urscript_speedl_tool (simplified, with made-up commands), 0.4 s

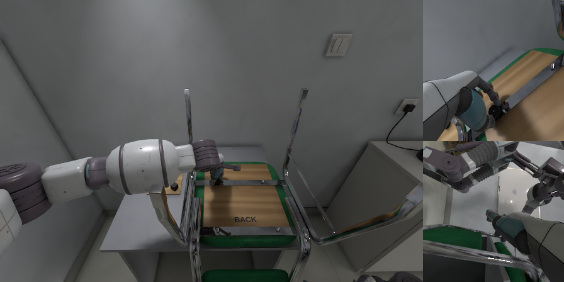R 320 705 215, -69 37 62, -72 -33 -61, 0, tips 83 118 98, 33 101 130, 7 105 137. L 19 564 514, 0 100 0, -14 0 -99, 3, tips 7 -42 152, 38 -76 154, 9 -55 87. Base. Head 0 35. Camera 1402, 0 58 81, 100 0 0

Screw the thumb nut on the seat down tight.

right: speedl(in_tool([0.000, 0.000, 0.000, 0.00, 0.00, 0.00]), a=5)
right: rq_move(255)
right: set_thumb([0.000, 0.000, 0.000])
right: set_index([0.000, 0.000, 0.000])
right: set_middle([0.000, 0.000, 0.000])
left: speedl(in_tool([0.000, 0.000, 0.001, 0.00, 0.00, 0.00]), a=5)
left: rq_move(246)
left: set_thumb([-0.027, 0.049, 0.007])
left: set_index([0.022, -0.045, 0.012])
left: set_middle([0.000, 0.000, 0.000])
set_base([0.000, 0.000, 0.000])
set_head([0.00, 0.00])
